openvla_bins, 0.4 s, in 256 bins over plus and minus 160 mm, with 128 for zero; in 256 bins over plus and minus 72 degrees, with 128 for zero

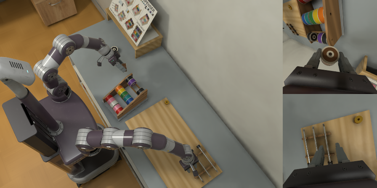R 290 429 1409, 30 59 75, -83 55 -11, 38. L -119 -174 1579, 60 55 58, -20 -60 77, 55. Base. Camera 1548, 2 -43 -90

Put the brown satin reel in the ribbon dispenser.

128 128 128 128 128 128 102 169 173 110 158 163 180 124 128 128 128
